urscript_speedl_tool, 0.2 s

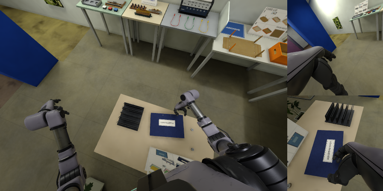R 325 851 153, 34 73 -59, -81 55 21, 44, tips 15 17 124, 23 76 125, 5 76 125, -11 40 66, -27 38 59. L -556 654 168, 0 99 15, 70 11 -71, 96, tips 15 12 123, 26 -105 124, 5 -106 125, -16 -106 122, -40 -102 103. Base. Camera 1820, 0 93 36, 100 0 0

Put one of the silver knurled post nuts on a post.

speedl(in_tool([0.002, -0.130, 0.077, -0.04, -0.53, -1.08]), a=5) # right
rq_move(137) # right
set_thumb([0.000, 0.000, 0.000]) # right
set_index([0.000, 0.000, 0.000]) # right
set_middle([0.000, 0.000, 0.000]) # right
set_ring([0.000, 0.000, 0.000]) # right
set_little([0.000, 0.000, 0.000]) # right
speedl(in_tool([0.000, 0.000, 0.000, 0.00, 0.00, 0.00]), a=5) # left
rq_move(0) # left
set_thumb([0.000, 0.000, 0.000]) # left
set_index([0.000, 0.000, 0.000]) # left
set_middle([0.000, 0.000, 0.000]) # left
set_ring([0.000, 0.000, 0.000]) # left
set_little([0.000, 0.000, 0.000]) # left
set_base([0.000, 0.000, 0.00])
